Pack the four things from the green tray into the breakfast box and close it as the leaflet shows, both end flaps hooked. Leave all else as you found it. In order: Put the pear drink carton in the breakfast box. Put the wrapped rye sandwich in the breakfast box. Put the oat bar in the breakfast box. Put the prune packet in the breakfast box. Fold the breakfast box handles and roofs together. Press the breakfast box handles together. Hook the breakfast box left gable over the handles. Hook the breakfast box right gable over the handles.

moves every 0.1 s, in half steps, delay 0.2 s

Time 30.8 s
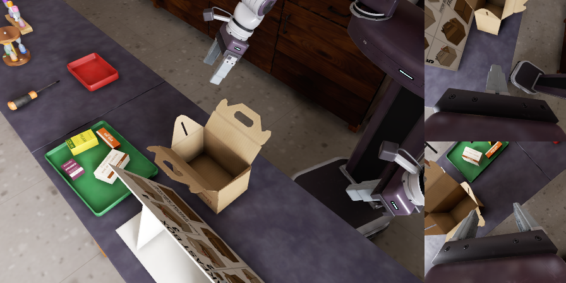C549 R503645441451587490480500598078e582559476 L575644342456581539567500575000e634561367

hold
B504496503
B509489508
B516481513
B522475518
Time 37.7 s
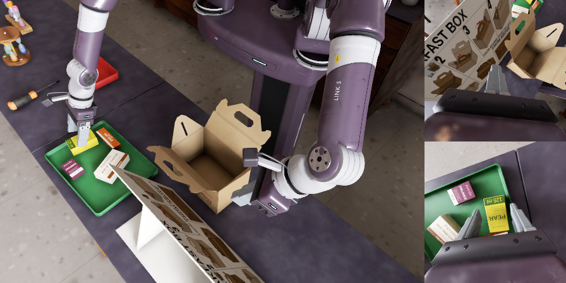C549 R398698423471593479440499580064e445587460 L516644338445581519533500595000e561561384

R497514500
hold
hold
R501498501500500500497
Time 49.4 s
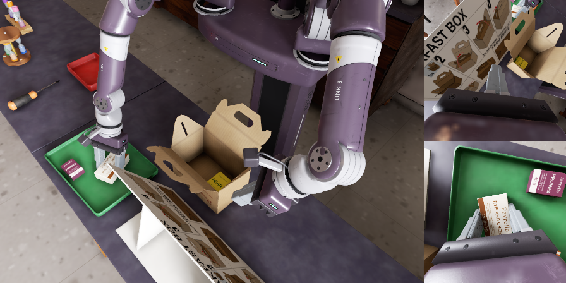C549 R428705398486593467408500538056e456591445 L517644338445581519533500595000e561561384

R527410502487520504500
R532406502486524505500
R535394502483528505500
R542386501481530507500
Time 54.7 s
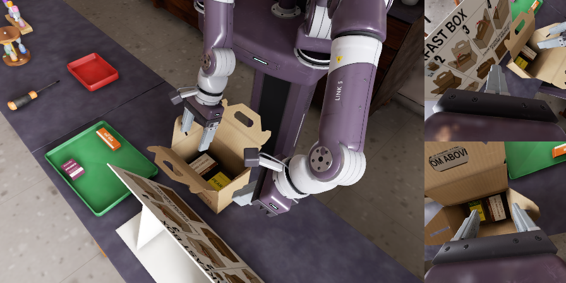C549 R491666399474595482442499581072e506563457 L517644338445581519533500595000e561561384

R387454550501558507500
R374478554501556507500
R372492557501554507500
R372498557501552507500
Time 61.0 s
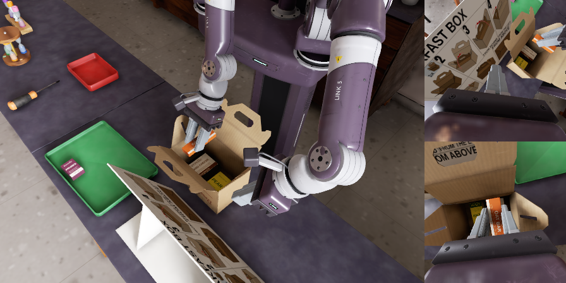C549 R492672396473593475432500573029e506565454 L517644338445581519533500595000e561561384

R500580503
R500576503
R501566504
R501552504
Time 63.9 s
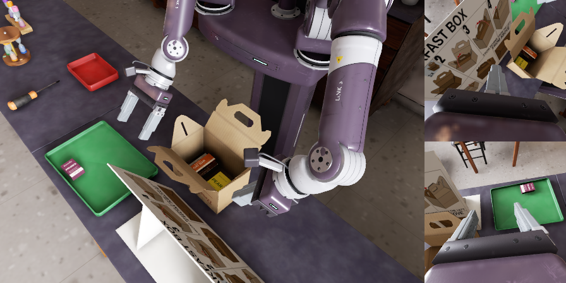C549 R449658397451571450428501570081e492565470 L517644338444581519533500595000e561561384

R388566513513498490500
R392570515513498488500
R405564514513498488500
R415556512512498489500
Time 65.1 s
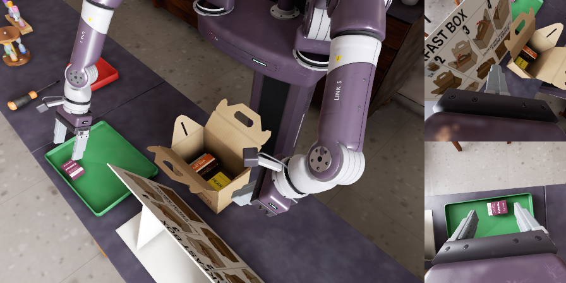C549 R401685401467587462425501566081e451581454 L516644338445581519533500595000e561560384

R494530497
R489558491501500501500
R486570488
R488564487500500500497
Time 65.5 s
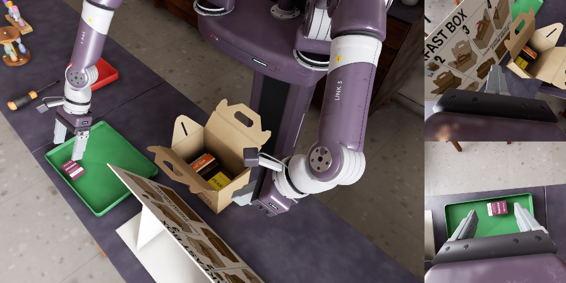C549 R401687401467586462425500566081e451583454 L517644338445581519533500595000e561560384

R490552490
R493538493
R494528497500500503497
R496522498
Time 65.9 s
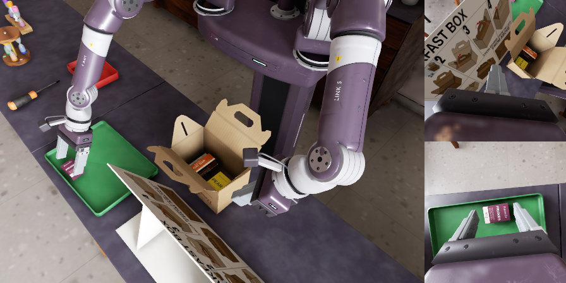C549 R398700398467587463425500566078e448596451 L516644338445581519533500595000e561560384

R499514499500502500497
hold
R501498501500500500500
R500498503500500500497
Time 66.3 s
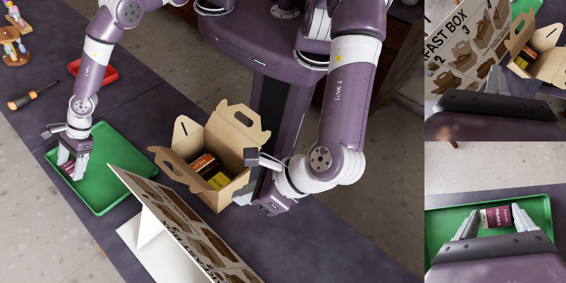C549 R397706397466587463425500566072e448602450 L517644338445581519533500595000e561560384

hold
R501496504500500500497
hold
R501498504500500500497
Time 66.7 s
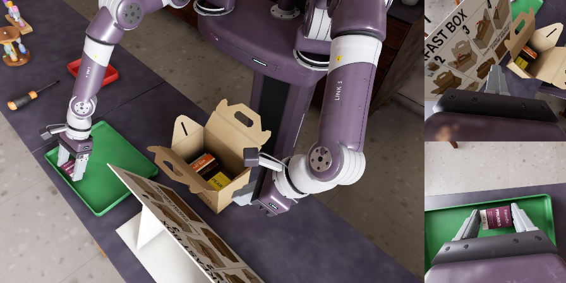C549 R397706397467587463425500567069e448603450 L517644338445581519533500595000e561560384

hold
R501498504500500500497
hold
hold
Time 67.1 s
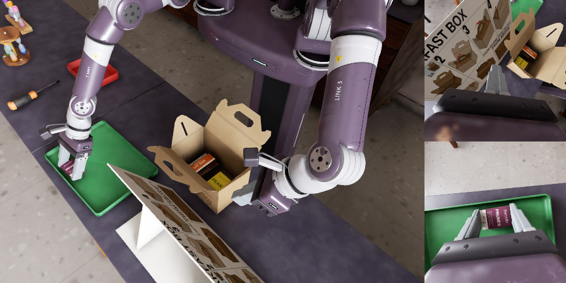C549 R397706397467587463425500567063e448603450 L517644338445581519533500595000e561560384

hold
hold
hold
R503498503
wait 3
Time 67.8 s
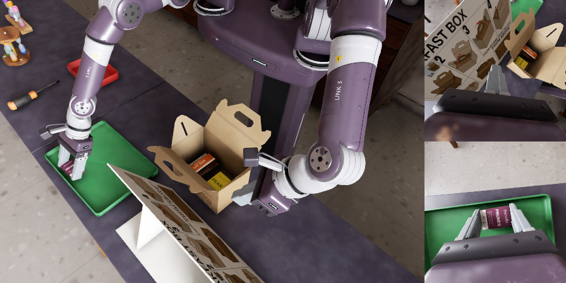C549 R397706397467587463425500566061e448603450 L516644338445581519533500595000e561560384

R513462502
R524430499499500501500
R533426496
R540446501497500503500
R541456502
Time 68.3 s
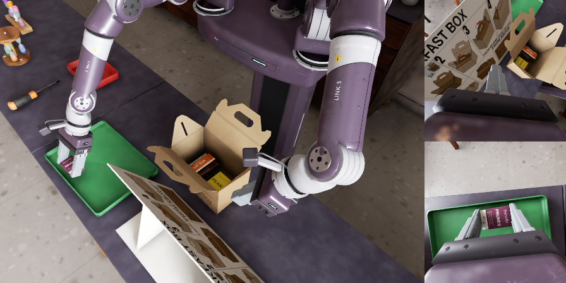C549 R399699396466586463425500567061e449595450 L516644338445581519533500595000e561560384

R542458504496500501500
R551442498496502501500
R572428494494502503500
R585412493496502504500
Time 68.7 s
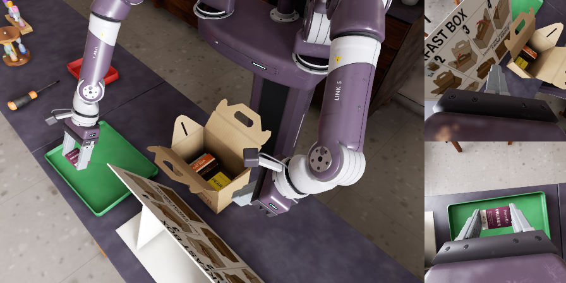C549 R407689395465585462426499567061e455584449 L516644338445581519533500595000e562562385

R589408492497502503500
R588410490497502503500
R587412489497502503500
R589416489497502503500
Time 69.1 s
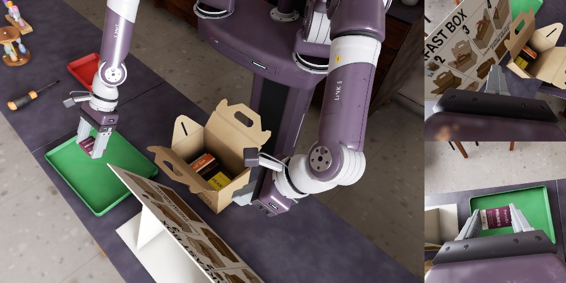C549 R423672393462583460427500568061e467567450 L517644338445581519533500595000e562562384

R595422489497502503500
R605436488
R615456487499502501500
R621476487500502500500
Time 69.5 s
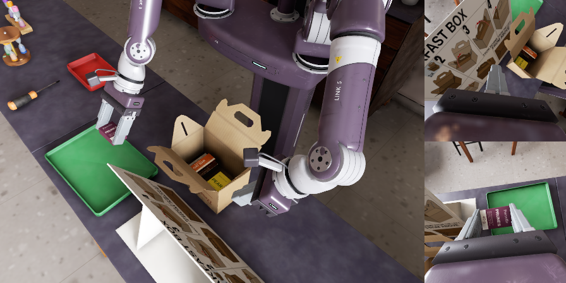C549 R442655390459581458428500570061e482552452 L517644338445581519533500595000e561562384

R622490486501502499500
R623504484504502496500
R622520486506502494500e564514477
R618538487506502492500e560526467
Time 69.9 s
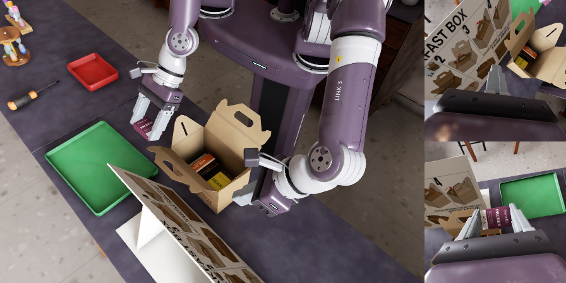C549 R466649387458581458429499571061e497547453 L517644338445581519533500595000e561562384

R611558491509502489500
R599574494512502486500e549550456
R589580495512502486500
R574570496510502487500
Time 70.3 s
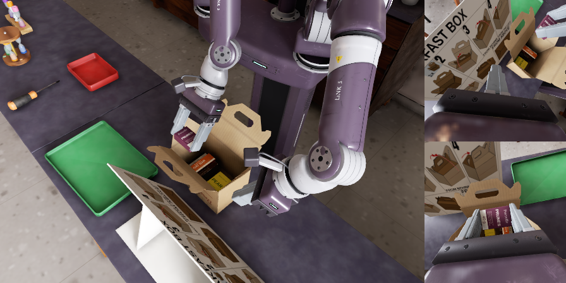C549 R490656384461585463431499572061e509552447 L517644338445581519533500595000e561561384

R554552498507500490500
R531530501504500493500
hold
R503500503
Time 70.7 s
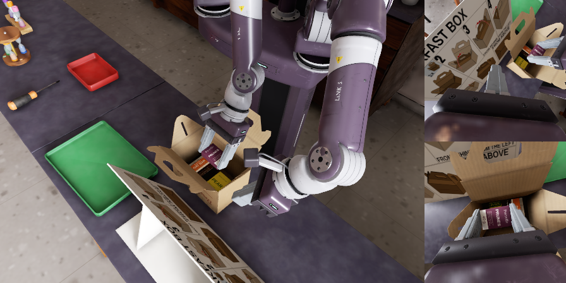C549 R505670383467590471432499573061e517562440 L517644338445581519533500595000e561561384

hold
Le500492492
R499524501
R496562498
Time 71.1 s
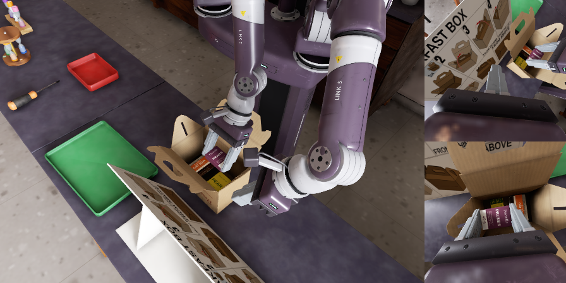C549 R507672383469591471432500573061e518564439 L517644338445581519533500595000e561561384

R493590498500498497500
R494588497500498497500
R494572500
R496550501
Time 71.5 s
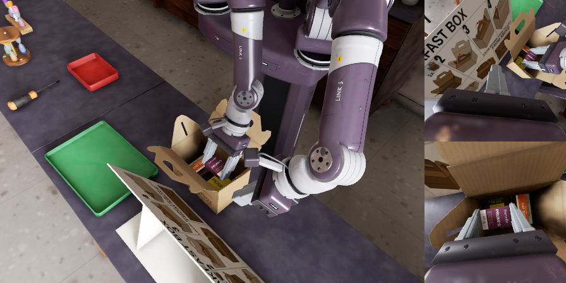C549 R506683382469591472432500573061e518571434 L517644338445581519533500595000e561560383

R499536501499500499500
R497530500
R497520500
R499508501500500500514
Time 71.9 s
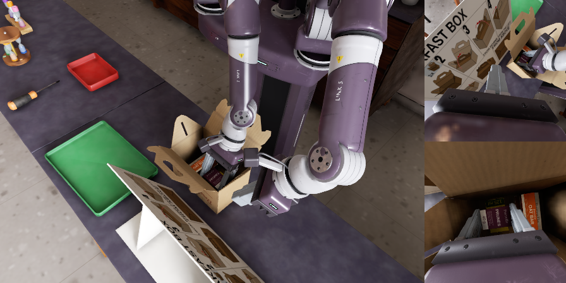C549 R505695381470591472431500573061e517582431 L517644338445581519533500595000e561560383

hold
hold
hold
hold
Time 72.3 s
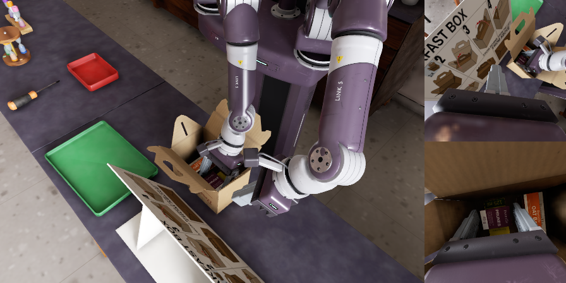C549 R505698381470591472432500573075e517585430 L517644338445581519533500595000e561560383

hold
hold
R499498501
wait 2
R500490503
R504454507499500501500
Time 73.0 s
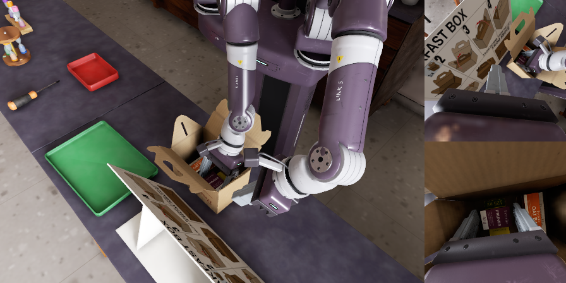C549 R505698381470591472431500573075e517585430 L517644338445581519533500595000e561560383

R508414511496498504500
R512388519496492507500
R514384526498482510500
R516394534501464513500
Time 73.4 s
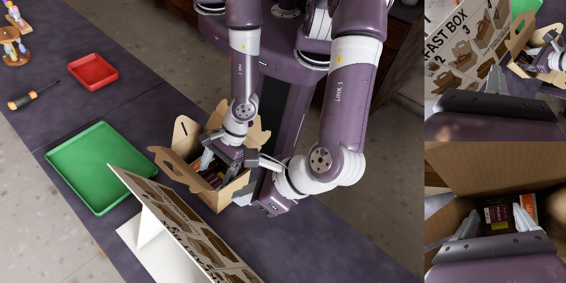C549 R506687382469590470430500572075e518577432 L517644338445581519533500595000e561560383

R515410541505448517519
R512422544508440517500
R513432546511438517500
R513438546511438517500
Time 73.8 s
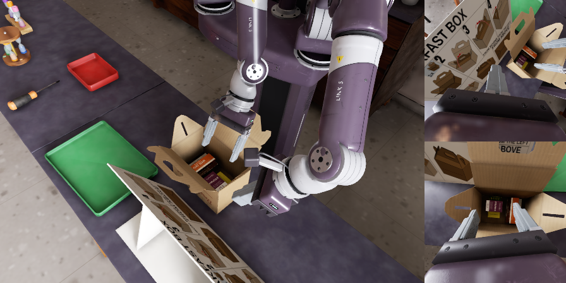C549 R509666389470588462413492549075e519558443 L517644338445581519533500595000e561560383

R515442547510436519500 L491500505
R516450551508436517500 L453514520503504509500
R517458558510438516500 L407528536507506516500
R518474565510438516500 L382536544508508520500
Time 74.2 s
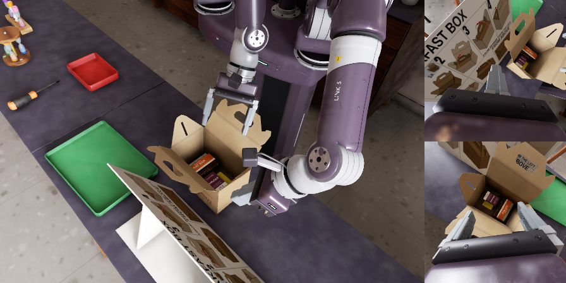C549 R512653397477587456403478506094e518544454 L515644338444581520533500594000e561560383

R518488571511436517500 L377536546507508521500
R521502574511438517500 L385536544507508521500
R521510571510442516500 L393536544507508519500
R516528554507454513500 L419542539505504514500
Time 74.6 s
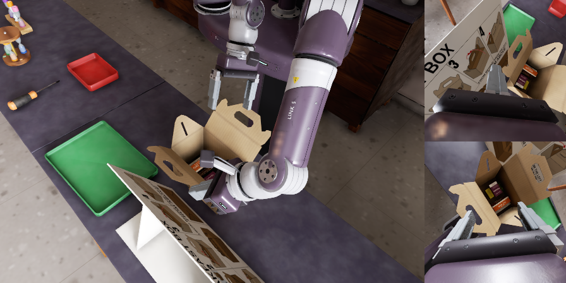C549 R516649410487587453413467462094e516537466 L491652346436571528539499592000e551568382

R509542533505468509500 L446546536503502509500
R505548511503482503500 L467544529
R503540500 L480538522
R500522500500498500500 L491522514
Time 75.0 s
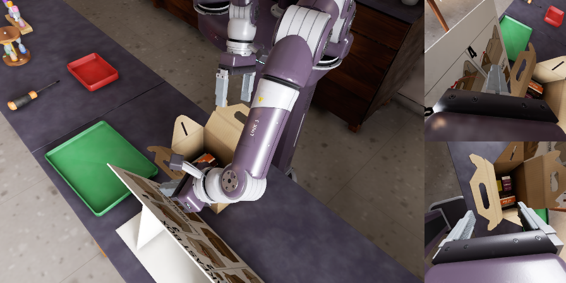C549 R519655419493589454431463438094e516538468 L476661354431565533542499591000e542579381

R500506503
hold
hold
R486494491 L501498507499500501500
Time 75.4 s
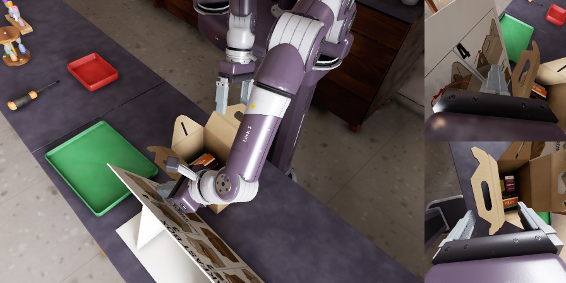C549 R519660419494589454433463436094e517542465 L474665356431565532542500591000e540582381

R474488478 L503496514
R468478475 L510492519
R471470475 L517486520
R469464474 L524478525
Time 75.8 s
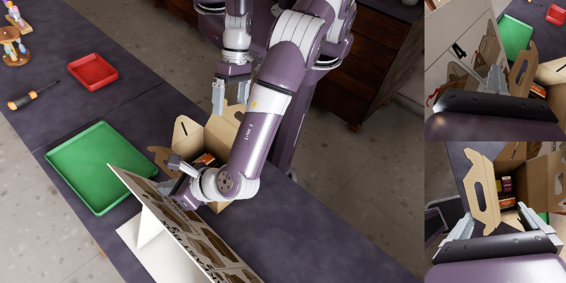C549 R516658416494589454433463436094e515542464 L475665357430564532542500591000e540581382

R464464468500502500500 L526468527
R460470464 L532464533
R456478462 L540466539
R457490464 L546470545
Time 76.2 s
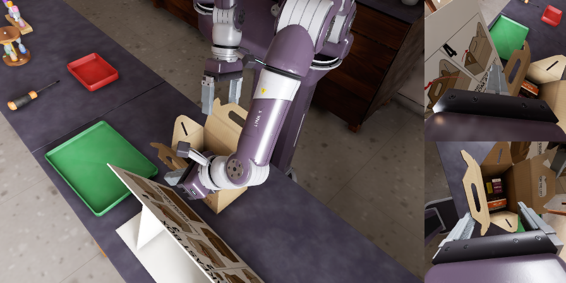C549 R509652409494589455432463436094e510538466 L480660362430564531542501591000e542575385

R460498467 L548474551
R465506470 L547482549
R469508474 L544490546
R476510481 L539498540
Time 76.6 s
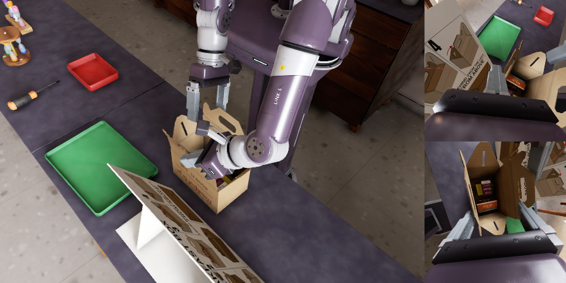C549 R500650401494589455432463436094e505539463 L489655371430564531541501591000e548565390

R482506487 L535504533
R490502496 L526506527
R496502498501500499500 L519506520
R497516500513500485500 L510502513
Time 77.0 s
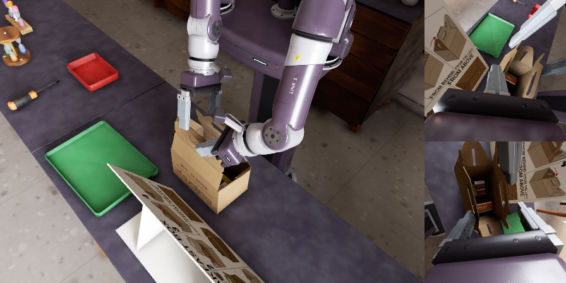C549 R496652397494589455432463437094e502542460 L497655378430564532542501591000e553561394

R497532500526500469490 L503500506
R501544504533500462500 L500498503500500500500
R507548507533500462479 L503498497500500500520
R511542512522500476500 L526490472500502500500
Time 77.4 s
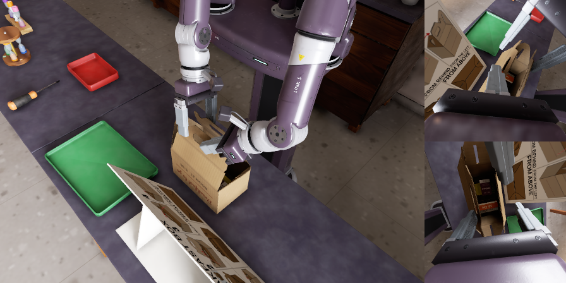C549 R495657397507594466428481433084e498546458 L499656380430564532542500591000e554560395

R512534513507500490484 L553482446499506499500
R511528512 L580492442493520493500
R508528509499500501490 L594510451489534486500
R501528504499500501488 L598526461486542480500
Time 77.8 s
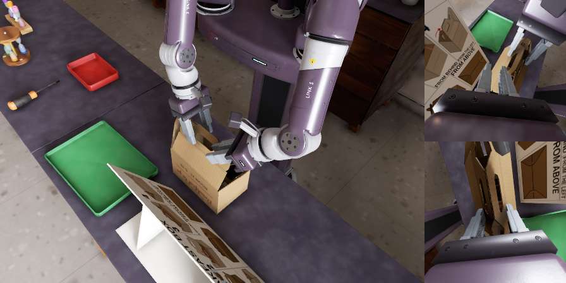C549 R497665398521596479427501432048e493554450 L506654372432565533545501589020e557560392

R500530503500500500490 L594536468486542480500
R498532504500500500490 L567550483488534484500
R500532503500500500490 L534560498492522489500
R501536504501500499492 L507558510496512493500
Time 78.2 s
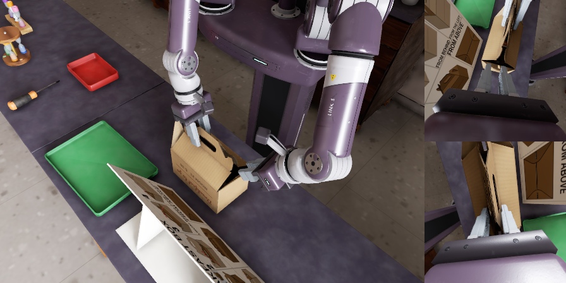C549 R497671399520596479427500432027e493557449 L526659365451576544568501574020e562564385

R501534504 L494548514
R500530506 L494528511
R500526506
hold
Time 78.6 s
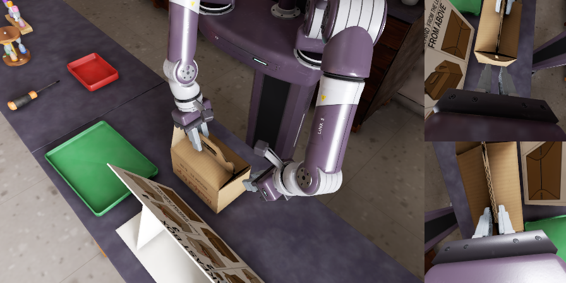C549 R497676399521596479427501431018e492562446 L527671366458578545573500568020e561571381

hold
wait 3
L499498501
hold
L497498503
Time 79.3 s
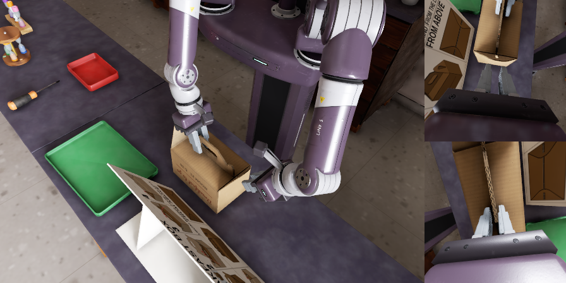C549 R497679399521596479427501431018e492564446 L527671366458579545573500568020e561572381

hold
hold
hold
R500502503499500501500 L500496500
R499502501497500503489 L501496499
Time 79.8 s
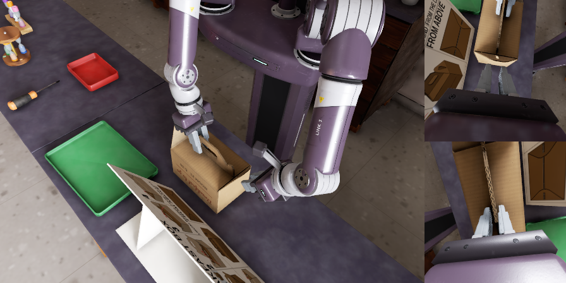C549 R497679399521596479427501431018e492564446 L527671366458579545573500568020e560572381

hold
hold
hold
L498498504
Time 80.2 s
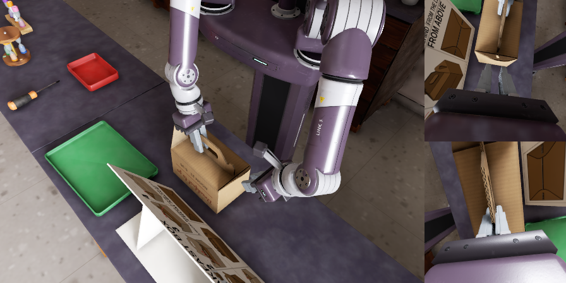C549 R497679399520595478427499432009e492564446 L527671365458579545573500568020e561572381

R500502503501500501497 L488490517
L475484529
L468484536
L470490535
L475496532
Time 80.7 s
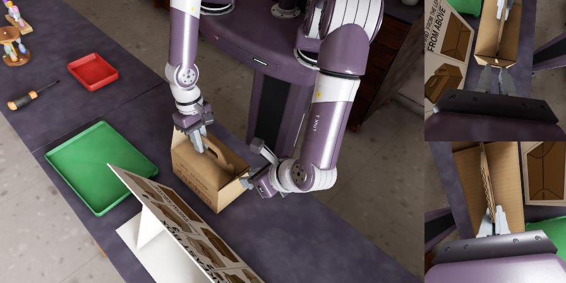C549 R497679399520596478427500432008e492564446 L525670368458579545573500568020e559570383

L480498525
L487500518
hold
L500498503
